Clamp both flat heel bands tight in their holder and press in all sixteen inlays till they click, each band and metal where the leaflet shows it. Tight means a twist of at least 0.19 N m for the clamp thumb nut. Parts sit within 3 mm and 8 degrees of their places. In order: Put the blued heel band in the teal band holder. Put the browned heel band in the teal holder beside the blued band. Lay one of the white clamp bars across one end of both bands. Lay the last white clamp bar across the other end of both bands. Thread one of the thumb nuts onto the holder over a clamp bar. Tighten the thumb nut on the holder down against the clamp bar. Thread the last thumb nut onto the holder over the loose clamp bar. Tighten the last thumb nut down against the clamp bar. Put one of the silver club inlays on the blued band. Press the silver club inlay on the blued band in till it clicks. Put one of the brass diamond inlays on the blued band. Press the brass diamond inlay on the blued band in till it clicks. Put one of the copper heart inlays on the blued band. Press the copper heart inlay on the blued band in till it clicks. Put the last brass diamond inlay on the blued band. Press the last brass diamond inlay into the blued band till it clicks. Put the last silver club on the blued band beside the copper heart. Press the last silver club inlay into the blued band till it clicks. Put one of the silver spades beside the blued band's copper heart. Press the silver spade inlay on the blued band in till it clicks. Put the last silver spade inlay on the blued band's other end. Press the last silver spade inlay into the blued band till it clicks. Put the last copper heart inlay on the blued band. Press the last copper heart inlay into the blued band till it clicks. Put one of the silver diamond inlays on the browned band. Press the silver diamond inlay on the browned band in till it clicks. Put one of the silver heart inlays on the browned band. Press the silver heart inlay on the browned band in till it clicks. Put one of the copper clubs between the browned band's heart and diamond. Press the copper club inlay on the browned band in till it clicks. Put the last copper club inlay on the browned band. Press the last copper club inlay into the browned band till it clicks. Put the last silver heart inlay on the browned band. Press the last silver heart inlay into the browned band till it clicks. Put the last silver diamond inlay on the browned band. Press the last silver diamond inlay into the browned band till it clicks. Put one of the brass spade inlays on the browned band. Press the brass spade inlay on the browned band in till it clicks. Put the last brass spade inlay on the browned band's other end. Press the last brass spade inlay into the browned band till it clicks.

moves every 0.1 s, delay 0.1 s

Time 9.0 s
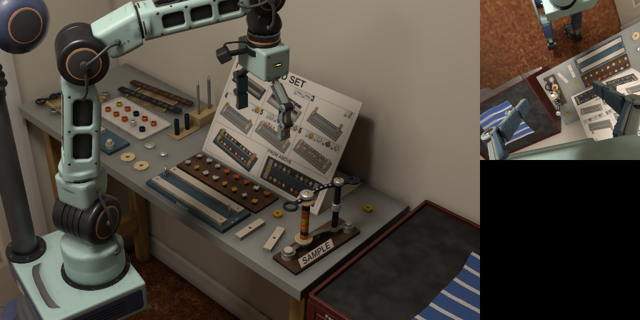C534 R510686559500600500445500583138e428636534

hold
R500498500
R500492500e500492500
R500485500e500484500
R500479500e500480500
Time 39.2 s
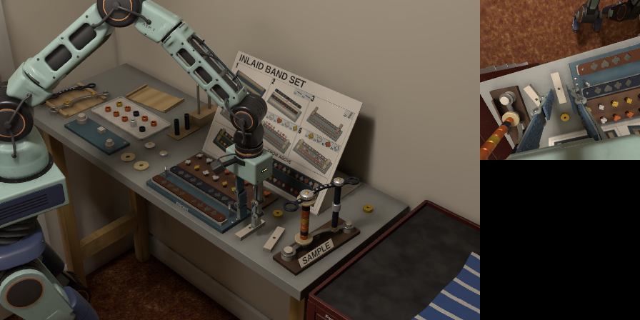C534 R504761576500600500429500570034e437637597

R501507499
R501511499
R501514500
R501512500
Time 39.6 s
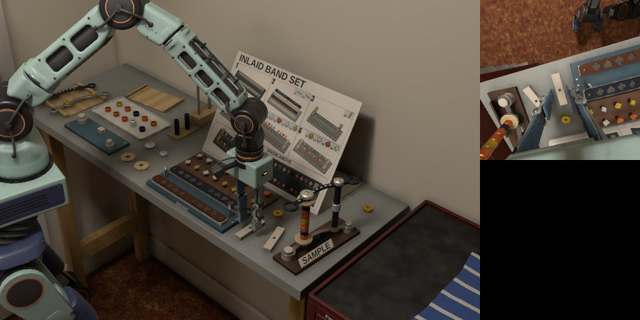C534 R504764576500600500429500570034e439639597

R501508500
R500503500
hold
hold
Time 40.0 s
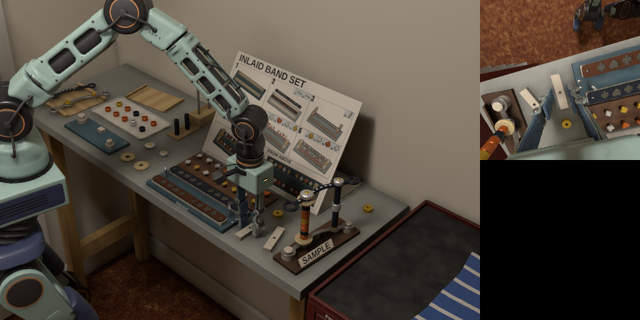C534 R504768576500600500429500570034e440641597

R500500500500500500479
hold
hold
hold
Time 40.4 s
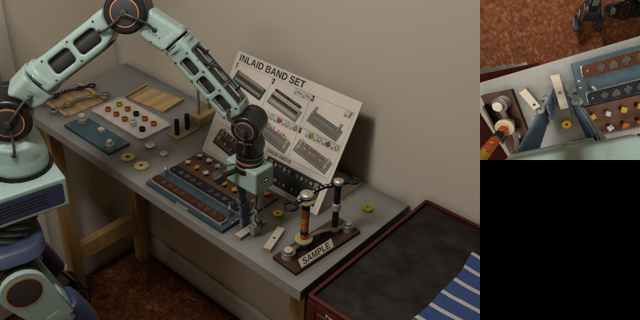C534 R504768576500600500429500570020e440641597

hold
hold
R500500500500500500492
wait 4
R499491500
R498480501
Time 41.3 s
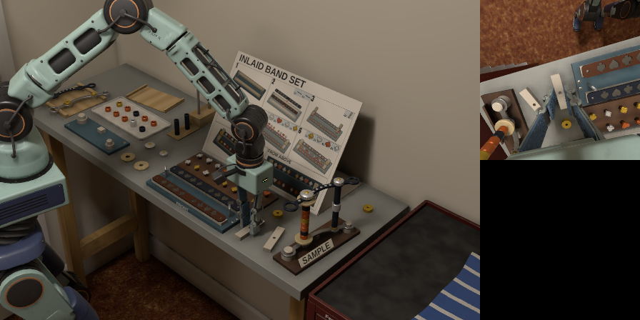C534 R504767576500600500429500570020e440641597

R495469505
R490465509
R481474516
R474488522500499501500
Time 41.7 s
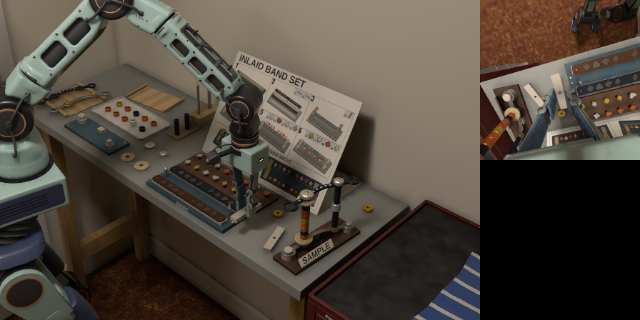C534 R501754579501600500429501570020e433633598

R477498520
R485502513
R493504506
R497504503
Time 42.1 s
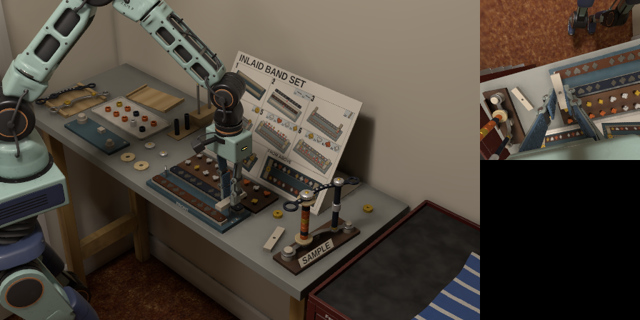C534 R492753586500600500428500570020e426627601

hold
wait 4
R499500500
hold
R500501500500499499500
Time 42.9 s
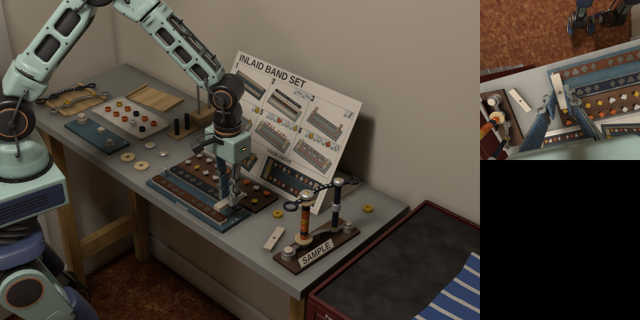C534 R492754586500600500428500570020e426627601

R500502500
R500503499
R500504499
R500507500
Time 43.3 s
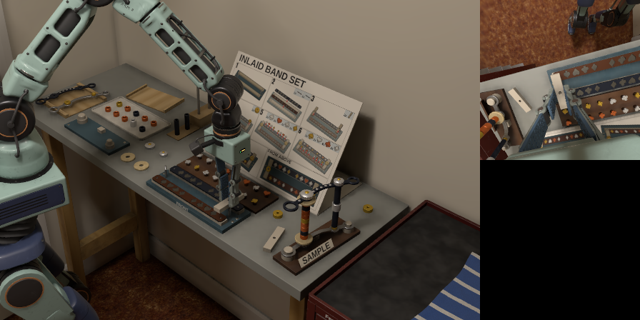C534 R492755586501600500428500569020e426627601

R500509500
R500510500e505505504
R500510500
R500509500
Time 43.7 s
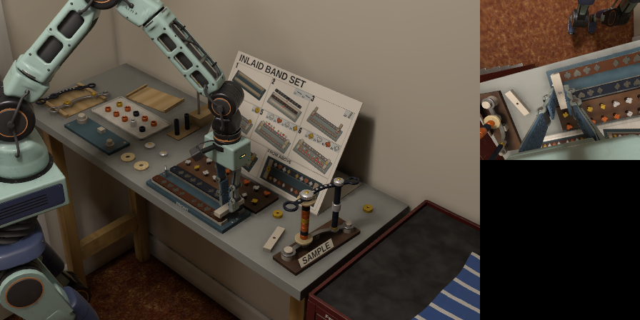C534 R492759586501600500428500569020e428629602

R500506500
R500503500
hold
hold
R500501500500500500512
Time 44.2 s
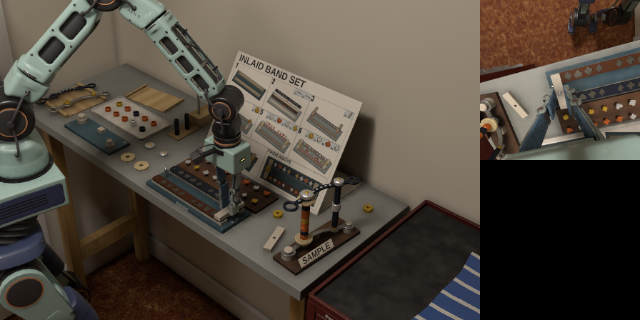C534 R492761586501600500428500569020e430630602

hold
hold
hold
hold
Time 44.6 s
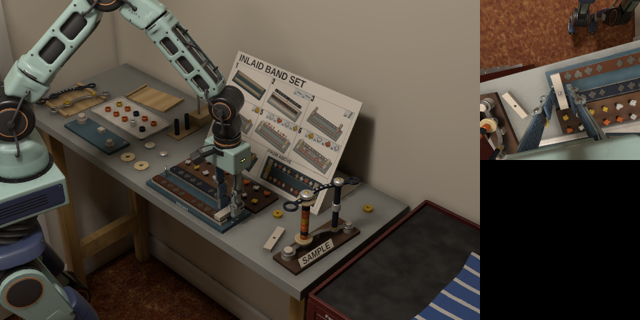C534 R492761586501600500428500569032e430630602

hold
R500494499
R501488500
R503482503499500500500
R505479507498499501503
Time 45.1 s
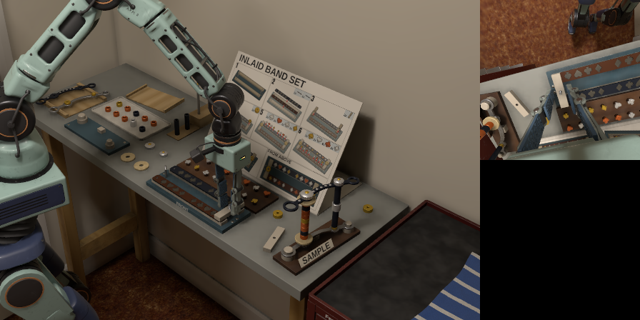C534 R492759586501600500428500569032e428629602

R510484505495495503500
R516492498491492506500
R521500489487489509500
R525505481485487510500
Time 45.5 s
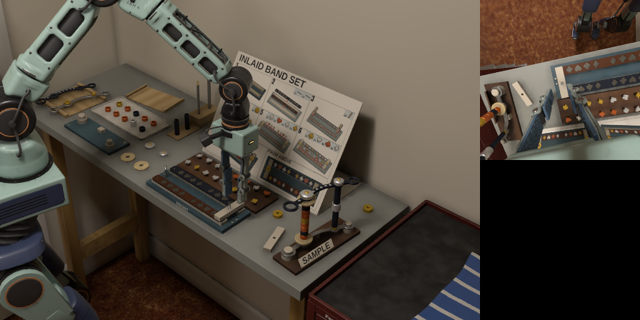C534 R496752587496600492423502564035e429630606

R527506477484486511500
R528505478486488511500
R533504479491492507500
R535505482496497503500
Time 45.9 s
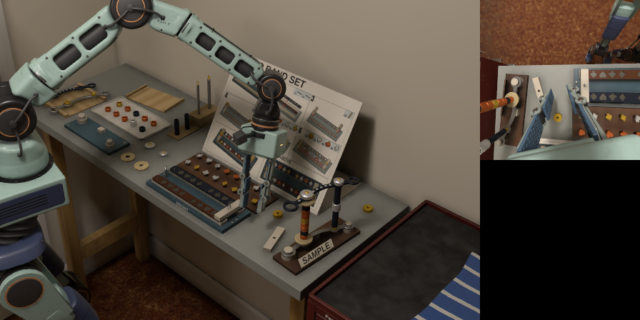C534 R508754578484594469412501547035e442647611

R528510486
R519517492499499500500
R511517496
R505513499500499499500
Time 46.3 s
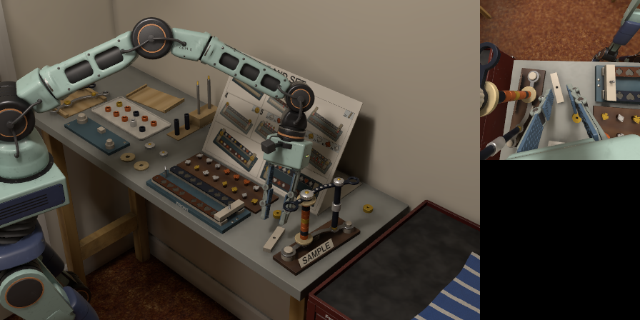C534 R520758572481592464410499544035e451663606

R501507499
R500502500
hold
hold
